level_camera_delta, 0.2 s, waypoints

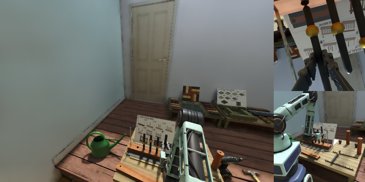R 236 677 561, 20 24 95, -98 -1 21, 17. Base. Camera 1066, 0 34 94, 100 0 0

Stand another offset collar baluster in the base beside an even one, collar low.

R500510500500500500483 B500500500
